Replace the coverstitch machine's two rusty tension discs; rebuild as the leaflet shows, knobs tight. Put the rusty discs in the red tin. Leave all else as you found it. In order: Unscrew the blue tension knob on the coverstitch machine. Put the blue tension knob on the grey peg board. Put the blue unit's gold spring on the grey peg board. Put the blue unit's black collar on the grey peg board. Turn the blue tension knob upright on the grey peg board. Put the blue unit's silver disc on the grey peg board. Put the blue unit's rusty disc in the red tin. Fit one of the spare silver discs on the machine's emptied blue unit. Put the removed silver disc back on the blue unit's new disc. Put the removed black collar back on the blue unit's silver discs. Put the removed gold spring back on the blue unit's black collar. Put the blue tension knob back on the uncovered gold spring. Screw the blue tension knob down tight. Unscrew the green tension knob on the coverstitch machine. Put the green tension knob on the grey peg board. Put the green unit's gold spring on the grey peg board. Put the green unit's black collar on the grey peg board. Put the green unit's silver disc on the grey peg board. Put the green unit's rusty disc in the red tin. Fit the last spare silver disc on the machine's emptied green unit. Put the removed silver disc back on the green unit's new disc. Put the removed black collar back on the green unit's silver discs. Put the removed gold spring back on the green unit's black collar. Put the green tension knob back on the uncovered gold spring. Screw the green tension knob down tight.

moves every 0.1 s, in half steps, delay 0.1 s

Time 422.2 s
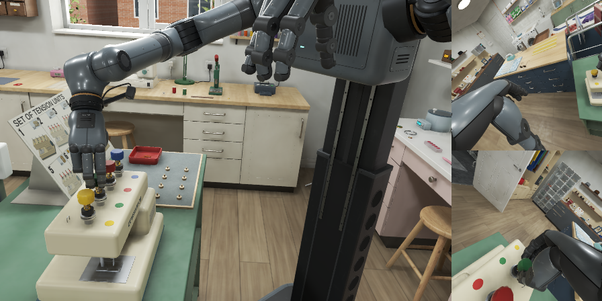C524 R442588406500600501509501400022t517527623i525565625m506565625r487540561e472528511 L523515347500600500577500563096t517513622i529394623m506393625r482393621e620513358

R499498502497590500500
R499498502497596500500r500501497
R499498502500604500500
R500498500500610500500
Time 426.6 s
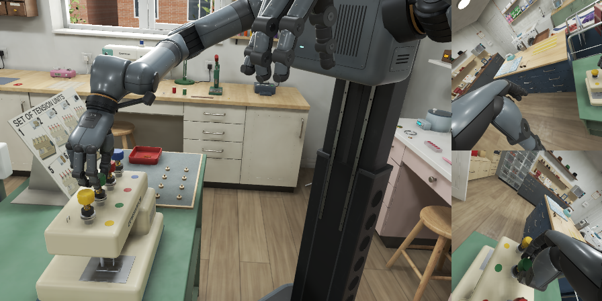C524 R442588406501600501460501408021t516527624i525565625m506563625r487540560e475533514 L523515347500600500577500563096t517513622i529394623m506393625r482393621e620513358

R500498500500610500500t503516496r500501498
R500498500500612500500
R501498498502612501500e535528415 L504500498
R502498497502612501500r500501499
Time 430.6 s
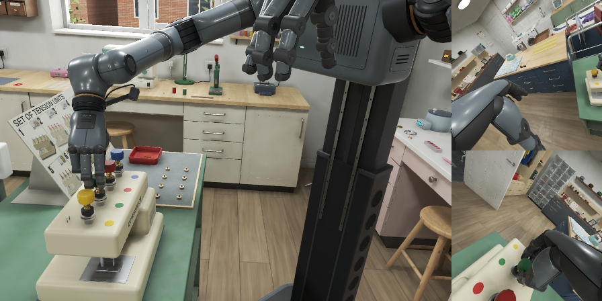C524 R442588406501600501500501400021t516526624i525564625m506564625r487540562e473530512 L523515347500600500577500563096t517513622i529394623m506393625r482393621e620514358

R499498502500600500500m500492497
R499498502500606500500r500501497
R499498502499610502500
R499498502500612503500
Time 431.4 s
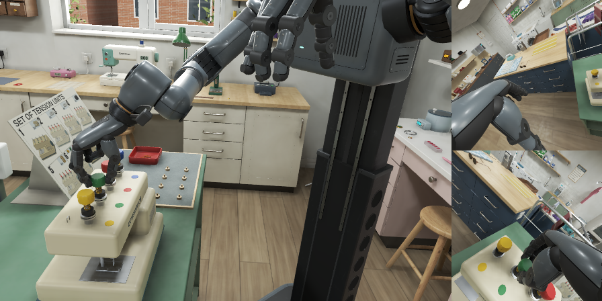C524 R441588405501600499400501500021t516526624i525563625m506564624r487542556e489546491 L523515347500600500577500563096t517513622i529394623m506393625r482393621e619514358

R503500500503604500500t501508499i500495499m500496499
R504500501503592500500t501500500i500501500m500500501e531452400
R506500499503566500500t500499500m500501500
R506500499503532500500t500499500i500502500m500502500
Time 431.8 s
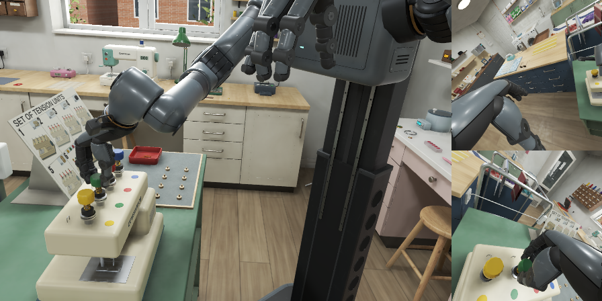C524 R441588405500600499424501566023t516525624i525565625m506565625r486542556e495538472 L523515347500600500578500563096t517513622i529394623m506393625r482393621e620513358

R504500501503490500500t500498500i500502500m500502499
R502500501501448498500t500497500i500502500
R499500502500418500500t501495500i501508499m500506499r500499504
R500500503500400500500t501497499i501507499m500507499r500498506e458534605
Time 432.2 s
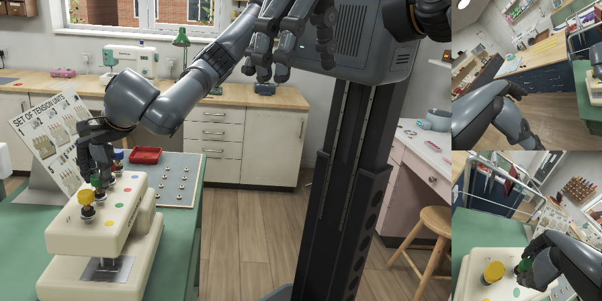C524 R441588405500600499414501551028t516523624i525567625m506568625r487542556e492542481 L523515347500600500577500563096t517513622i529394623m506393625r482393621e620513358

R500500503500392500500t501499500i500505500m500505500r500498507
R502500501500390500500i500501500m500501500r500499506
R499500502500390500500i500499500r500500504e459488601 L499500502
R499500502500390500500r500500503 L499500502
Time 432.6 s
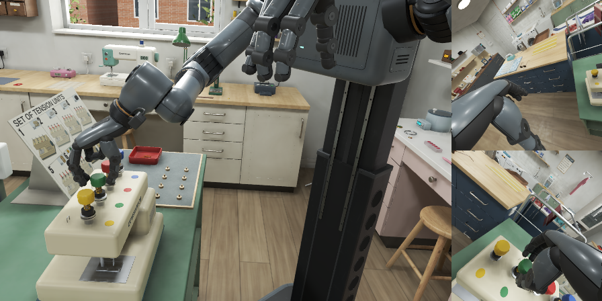C524 R442588405500600500403500474036t517521624i526574625m506574624r487540564e484544503 L523515347500600500577500563096t517513622i529394623m506393625r482393621e620514358

R499500502500390500500
R499498502498388499500
R500496500498394499500 L501500498
R498498499498402499500
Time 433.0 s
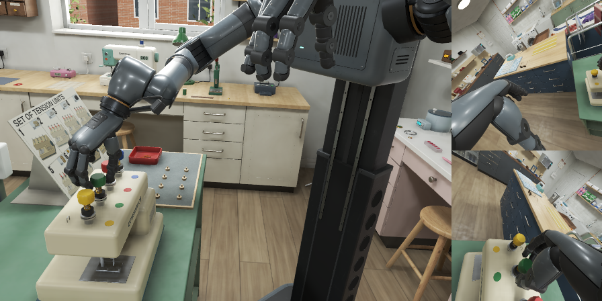C524 R442588406500600501452501412036t517521624i526573625m506573624r487540567e476535514 L523515348500600500577500563096t517513622i529394623m506393625r482393621e620514358

R496498499498410499500
R496498499500412500500 L501500498
R498498499501412498500
R501496498500414497500t500506500i500495500m500496500
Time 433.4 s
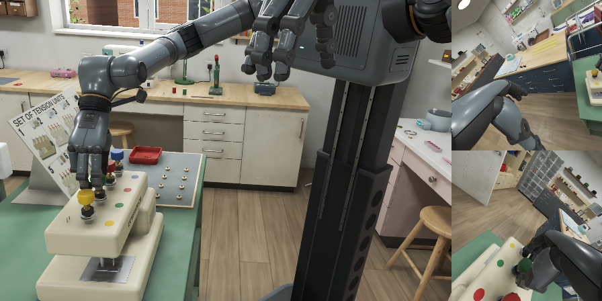C524 R441589406499600501526501403035t517521624i526573625m506573624r487540567e472527507 L523515347500600500577500563096t517513622i529394623m506393625r482393621e620514358

R501496498500418497500
R503498500500438497500t500506500i500495500m500496500
R504496498500470497500t500505500i500495500m500496500
Rt500500499i500495500m500496500
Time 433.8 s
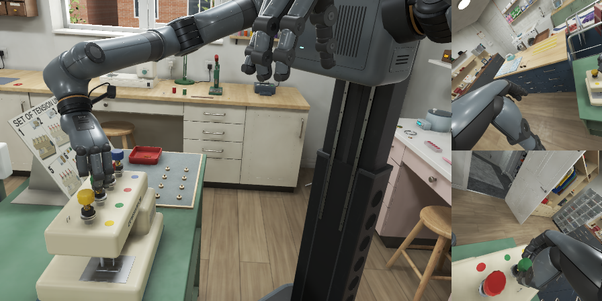C524 R441588406500600499564499423026t517525624i525568625m506569624r487540567e473524493 L523515347500600500577500563096t517513622i529394623m506393625r482393621e620514358

Ri500495500m500496500
Ri500499500m500496500
Rm500498501
Rt500508499i500496499m500499499r500500499
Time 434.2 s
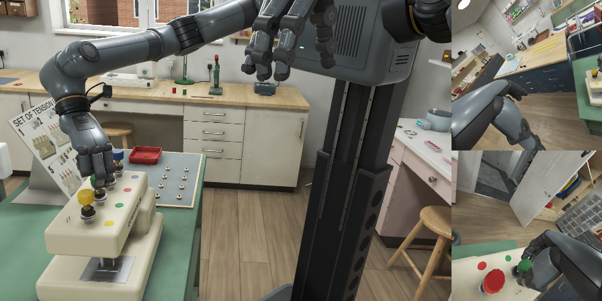C524 R442588406500600499565499424025t517523624i525565625m506565625r487540567e474523492 L523515347500600500577500563096t517513622i529394623m506393625r482393621e620514358

Rt501513497i499493498m500497498r500500497
Rt501513497
Rt501513497m500496498r500500497
Rt501512498r500500497
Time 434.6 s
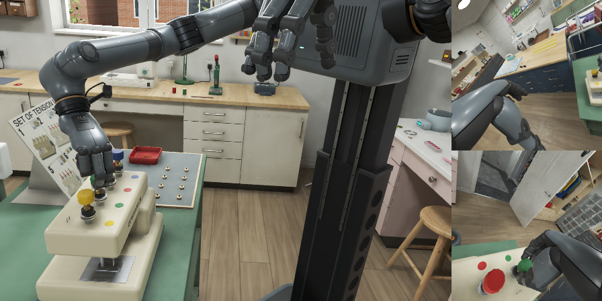C524 R442588406501600499565499424022t517526623i525564625m506565624r487540564e474523492 L523515347500600500577500563096t517513622i529394623m506393625r482393621e620514358

Ri499493498r500500497
R501496498502506501500m500496499r500500497
R498496499502534501500
R498498499500564500500r500501497
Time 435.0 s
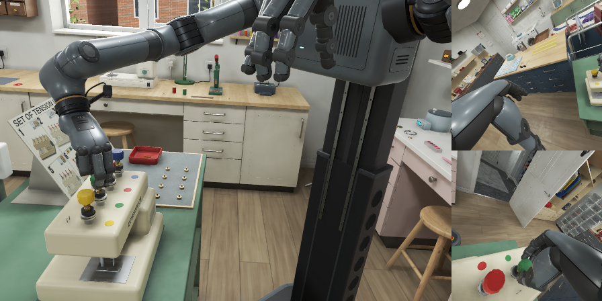C524 R442588406500600500561500421022t517525624i525564625m506564624r487540560e473524496 L523515347500600500577500563096t517513622i529394623m506393625r482393621e620514358

R499498502499582502500t501514497m500496499
R500498500499588502500t501515496i499492498m500495498
R500498500498588499500t501516495i499490497m500494497r500501499
R500498497497588498500m500493497e515532537
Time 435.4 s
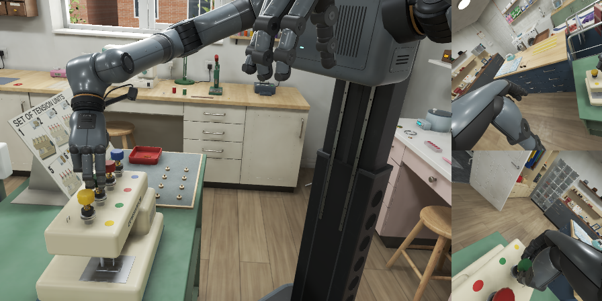C524 R442588406500600501505501400022t517526624i525564625m506565624r487541558e472528512 L523515347500600500577500563096t517513622i529394623m506393625r482393621e620514358

R500496497498590499500r500501499
R500496500500598500500t502516496m500494498r500501499 L499500502
R501498498500606500500 L502500501
R501498498500610500500
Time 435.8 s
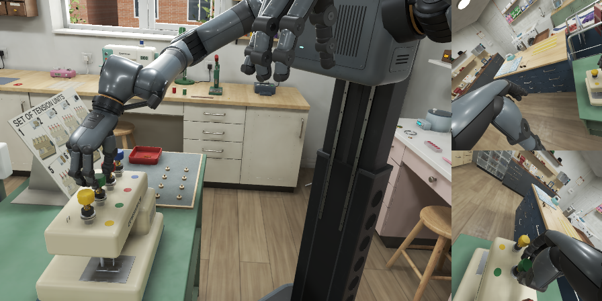C524 R442588405501600500440501420022t516526623i525564625m506565624r486542557e478538512 L523515347500600500577500563096t517513622i529394623m506393625r482393621e620514358

R500498500500614500500
R500498500502612501500e536522410
R501498498503612500500
R501498498503612500500
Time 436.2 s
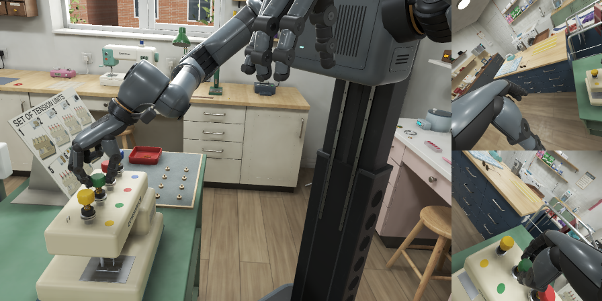C524 R441588405501600499401501489022t516526623i525564625m506565624r486543556e487544495 L523515347500600500577500563096t517513622i529394623m506393625r482393621e620513358

R502498501503610500500t502512497i499494498m500495498
R503498500503598500500t501504499i500498499m500498499
R504498501503582500500t501500500i500501500m500501500
R504500501503546500500t501499500i500502500m500501500
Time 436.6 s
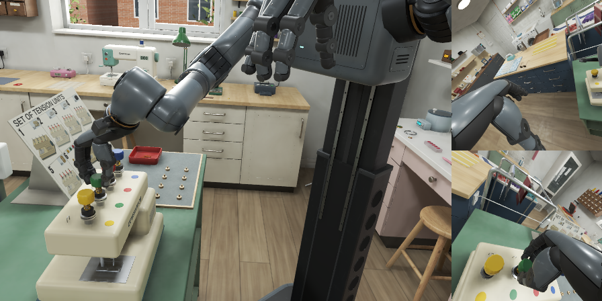C524 R441588405500600499420501561023t515525623i525564625m506565624r486543556e495539473 L523515347500600500577500563096t517513622i529394623m506393625r482393621e620513358

R504500501503510500500t501498500i500502500m500501500
R503500502501470498500t500497500i500502500m500501500e482514533
R502498501501434498500t500495500i501506500m500505500r500499502
R500500503501408498500t500497500i501507500m500505500r500499505
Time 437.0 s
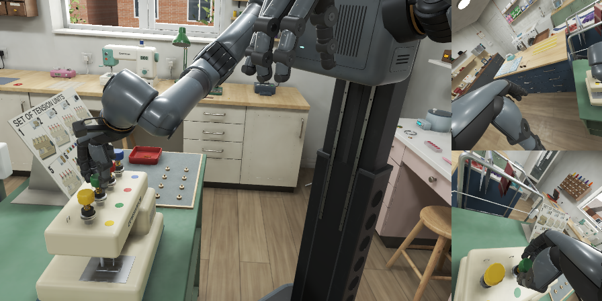C524 R441588405500600499418500558028t516523623i525567625m506568624r486543557e493541478 L523515347500600500577500563096t517513622i529394623m506393625r482393621e620513358

R500500503500396500500t501499500i500505500r500499505e458526610
R502500501500390500500r500499506
R500500503500390500500r500499505 L497500500
R498500503500388500500i500499500r500499504e460480596
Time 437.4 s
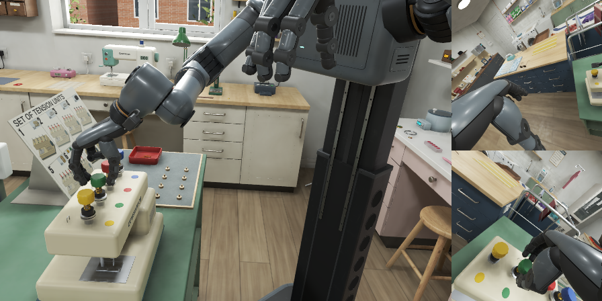C524 R442588405500600500401500485036t517521623i526573625m506573624r487541563e484544500 L523515347500600500577500563096t517513622i529394623m506393625r482393621e620514358

R499500502500388500500
R499500502498390499500r500500501
R500498500498392499500r500500501 L503500500
R498496499498400499500
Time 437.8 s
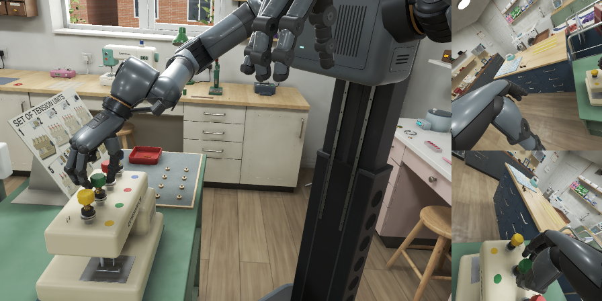C524 R442588406500600501444501417035t517521623i526572625m506573624r487540566e476535514 L523515348500600500577500563096t517513622i529394623m506393625r482393621e620514358

R496498499498408499500
R496498499500410497500
R496498499501412498500
R500496497498414499500t500502500i500497500m500497500
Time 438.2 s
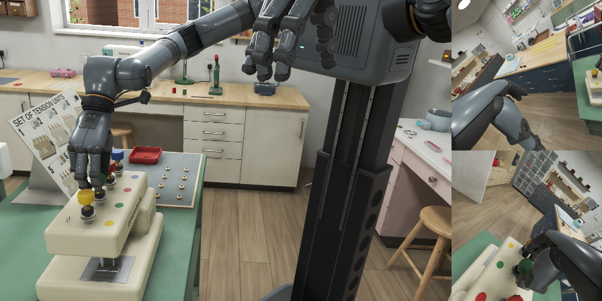C524 R442588406499600501510501401035t517521623i526572625m506573624r487540567e472526508 L523515347500600500577500563096t517513622i529394623m506393625r482393621e620514358

R501496498500416497500t500505500i499495500m500495500
R503496500500424497500i499495500
R504496498500454497500t500504500i499494500m500495500
R504498498501484498500t500499500i499494500m500495500
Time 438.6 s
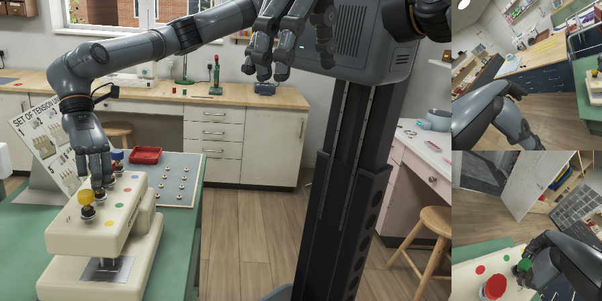C524 R442588406500600499563500422027t517524624i525567625m506569624r487540567e473523493 L523515347500600500577500563096t517513622i529394623m506393625r482393621e620514358

Ri499494500m500495500
Ri500499500m500495500
R497500500500506500500m500495500
R496500502500534500500t500505499i500495498m500499499
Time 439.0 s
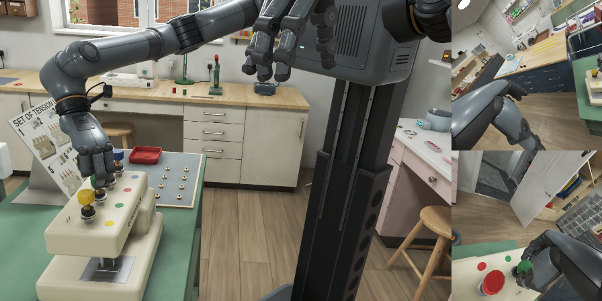C524 R442588405500600500564500424025t517522624i525564625m506564625r487540567e473523493 L523515347500600500577500563096t517513622i529394623m506393625r482393621e620514358

R496498502500566500500t501513498i499491498m500497498r500500498
R497498505500584500500t501519496i499488497m500494497r500500497 L498498503
R498498506498588499500t502520495i499487497m500492497
R499498504498588499500i499486495m500491496r500500497
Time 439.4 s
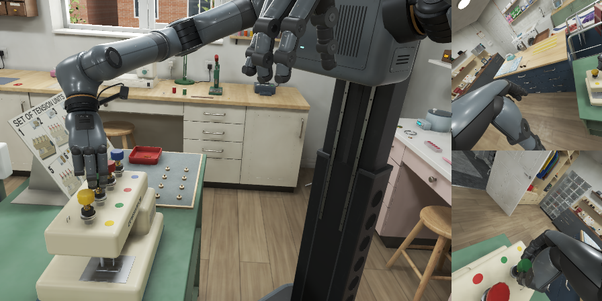C524 R442588406500600501521501402021t516526623i525564625m506564625r487540564e472526509 L523515347500600500577500563096t517513622i529394623m506393625r482393621e620514358

R502498501498588499500t503517495r500500497e513530541
R502498501499590502500
R502498501499600502500i499487496r500500497
R502498501499606502500 L502498504
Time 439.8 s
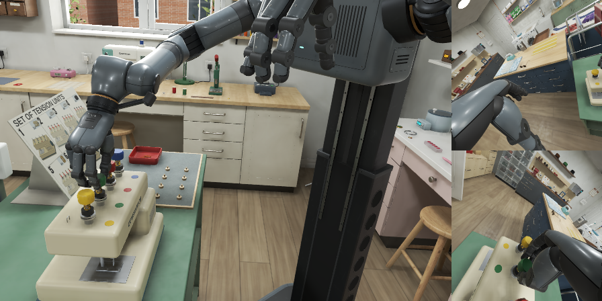C524 R441588406501600500448501414021t516526623i525564625m506563624r487540561e476535514 L523515347501600500577500563096t517513622i529394623m506393625r482393621e620514358

R502496501500612500500
R503498500500612500500t504517495r500501498
R504498498502612501500e536524410 L506500499
R504498498502612501500
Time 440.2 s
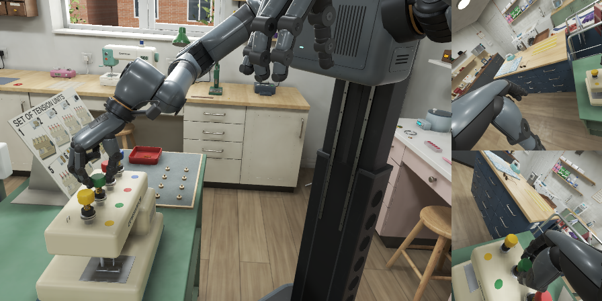C524 R441588405501600499405501469021t516526623i525564625m506563624r487541559e484543501 L522515347501600500578500563096t517513622i529394623m506393625r482393621e620514358

R504498498502612501500r500501498 L502498501
R504498498503610500500
R504498498503598500500
R506498499503582500500t507518495r500501500
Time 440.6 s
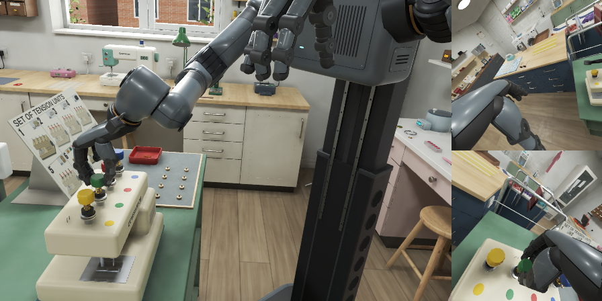C524 R441588405501600499412501547021t514525623i525563625m506563624r487542557e493541478 L523515348501600500578500563096t517513622i529394623m506393625r482393621e620513358

R507498500503550500500
hold
hold
Rt509518496
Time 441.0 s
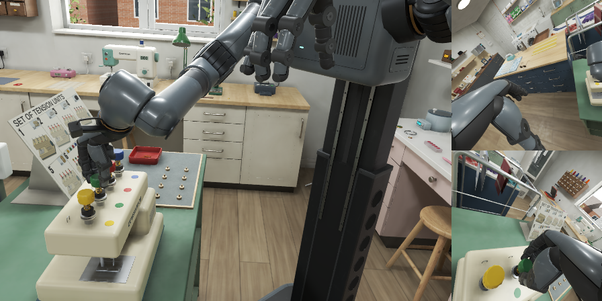C524 R441588405500600500429500571021t513526623i525563625m506564624r486543557e496537471 L523515347501600500578500563096t517513622i529394623m506393625r482393621e620514358

Rt507514497i499491497m500493497
Rt502505499i500497499m500498499
Rt499500500i500501500m500501500
Rt499498500m500501500 L503500500
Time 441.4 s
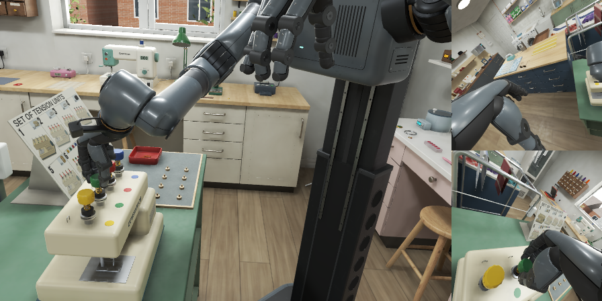C524 R441588405500600500429500570022t514526623i525564625m506565625r486543557e496537471 L523515347500600500577500563096t517513622i529394623m506393625r482393621e620514358

Rt500498500i500501500m500501500
Rt500497500i500501500m500501500
Rt501494500i501506499m500505499r500499501
R503500502t502494500i501510499m500508499r500499505
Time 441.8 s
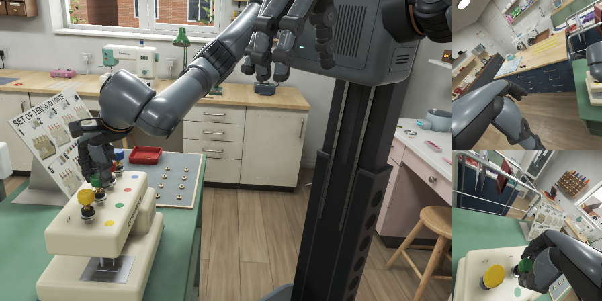C524 R441588405500600500429500571028t513523623i525567626m506568625r486543557e496537470 L523515347500600500577500563096t517513622i529394623m506393625r482393621e620514358

Rt503497501i501510499r500497506 L500500503
R499500502i500504500m500503501r500498507 L499500502
Rr500499505
Rt501501500i500498500m500499500
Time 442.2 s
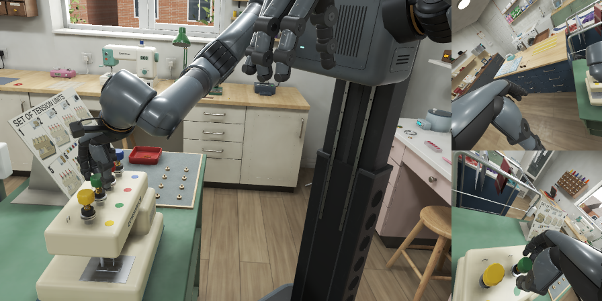C524 R441588405500600500429500571040t516519624i526576625m506575625r487540565e496537470 L523515347500600500577500563096t517513622i529394623m506393625r482393621e620514358

Rr500500502
Ri500499500
Rr500500501
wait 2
R502500497 L503498500
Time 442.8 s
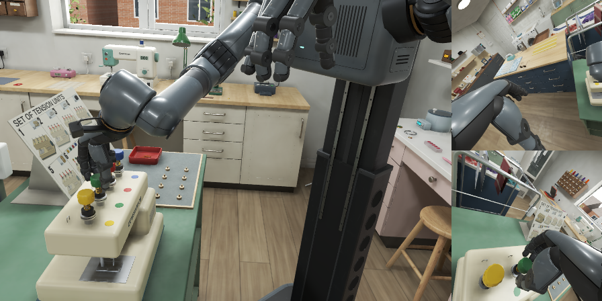C524 R441588405500600500429500571038t517520624i526574625m506574624r487540567e496537470 L523515347500600500577500563096t517513622i529394623m506393625r482393621e620514358

hold
hold
L500500500
hold
hold
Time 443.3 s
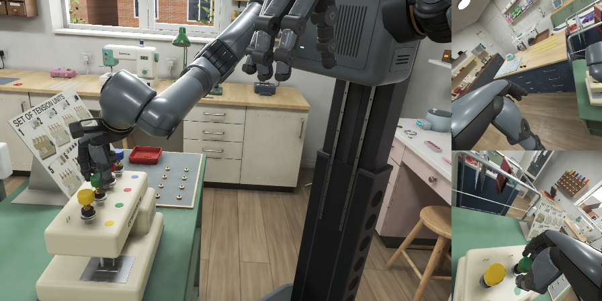C524 R442588405500600500429500571038t517520624i526574625m506574624r487540567e496537470 L523515347500600500577500563096t517513622i529394623m506393625r482393621e620514358

R500486500e491496506
R500470500e487492508
R499452502
R499442504500498500500t500497500i500503500m500503500
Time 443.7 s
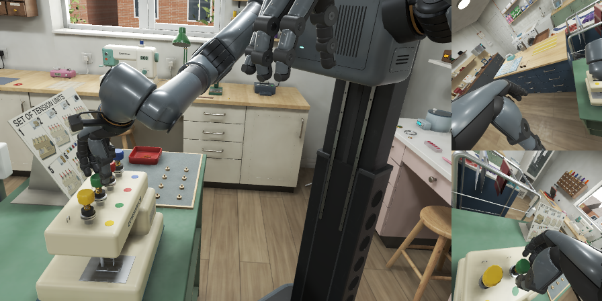C524 R441582405500600500429500571038t517520624i526574625m506574624r487540567e494535471 L523515347500600500577500563096t517513622i529394623m506393625r482393621e620513358

R504446515500486500500t500491500i501508500m500509500
R505460531500474500500t500486500i501513500m500514500e485532553
R506476541500468500500t500483500i502516500m500517500e490542564
R506486543500466500500t500482500i502517500m500518500
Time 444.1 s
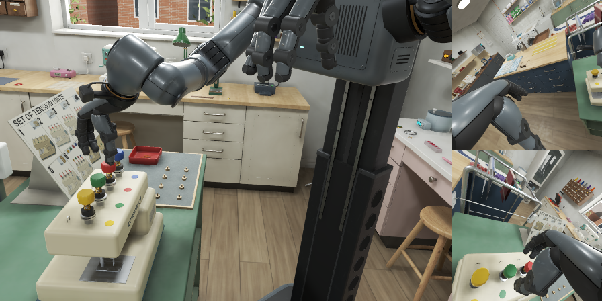C524 R443573410500600500419500558064t517507624i527587625m506587624r487540567e491541480 L523515347500600500577500563096t517513622i529394623m506393625r482393621e620513358

R505492545500464500500t501484499i501514500m500518500 L498500503
R506492543500464500500t501486498i501510499m500514500
R509492540500464500500i501506499 L501500498
R510492538501466498500i501505499
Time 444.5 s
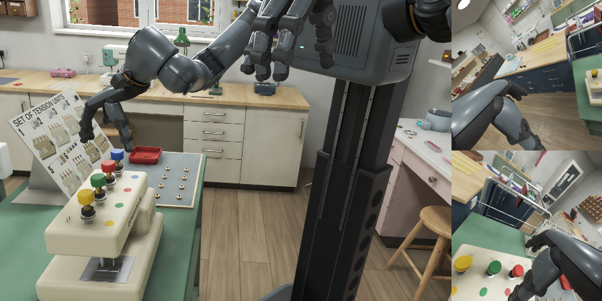C524 R444571419500600499406500534096t517488622i529602624m506606625r487540567e488546496 L523515347500600500578500563096t517513622i529394623m506393625r482393621e620514358

R509492540501466498500
R507492542500464500500
R507492542500464500500
R507492542500466500500e493496573
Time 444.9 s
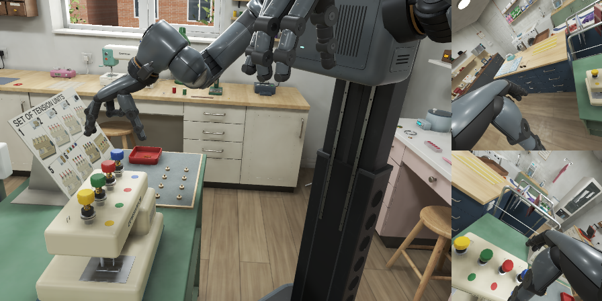C524 R446570428500600500400500508096t517487622i529606623m506607625r487540567e487549511 L523515347500600500578500563096t517513622i529394623m506393625r482393621e620514358

R507492542500466500500
R509490540500464500500
R508492537500466500500
R508492535500470500500
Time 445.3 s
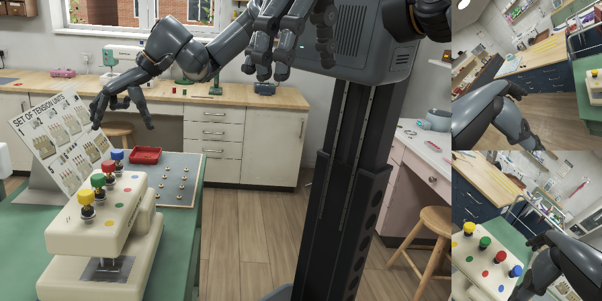C524 R448568438500600500402500480096t517487622i529606623m506607625r487540567e487547527 L523515347500600500578500563096t517513622i529394623m506393625r482393621e620513358

R506494526500478500500
R503496517500486500500
hold
R499500502
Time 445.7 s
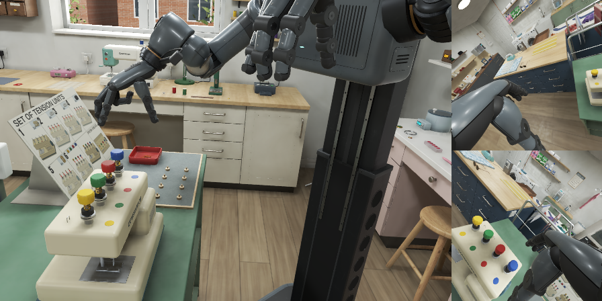C524 R449567441500600499404500471096t517487622i529606623m506607625r487540567e488546534 L523515347500600500577500563096t517513622i529394623m506393625r482393621e620513358

R500500500
hold
hold
hold
hold
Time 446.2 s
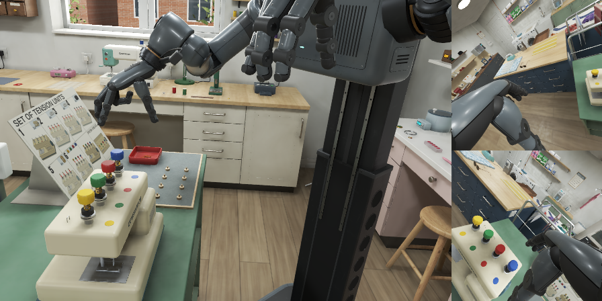C524 R449567441500600499404500471096t517487622i529606623m506607625r487540567e488546534 L523515347500600500577500563096t517513622i529394623m506393625r482393621e620513358

hold
hold
hold
R499500502
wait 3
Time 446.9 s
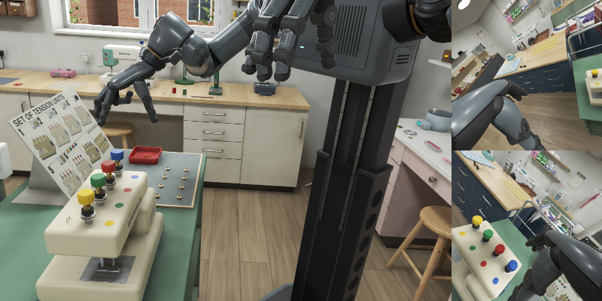C524 R448567441500600499404500471096t517487622i529606623m506607625r487540567e488546534 L523515347500600500577500563096t517513622i529394623m506393625r482393621e620513358

hold
hold
hold
hold
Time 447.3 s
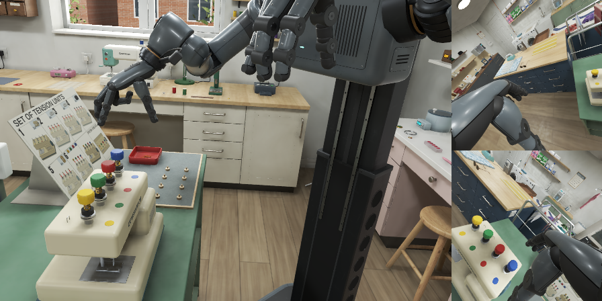C524 R448567441500600499404500471096t517487622i529606623m506607625r487540567e488546534 L523515347500600500577500563096t517513622i529394623m506393625r482393621e620513358

hold
hold
hold
hold
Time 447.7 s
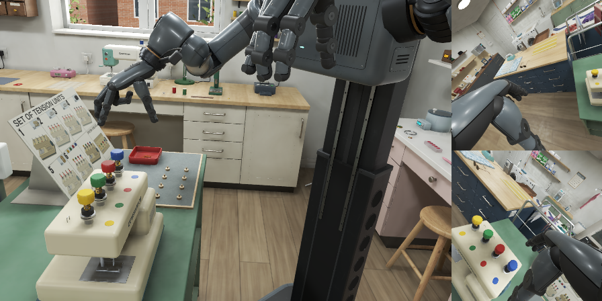C524 R448567441500600499404500471096t517487622i529606623m506607625r487540567e488546534 L523515347500600500577500563096t517513622i529394623m506393625r482393621e620513358

done
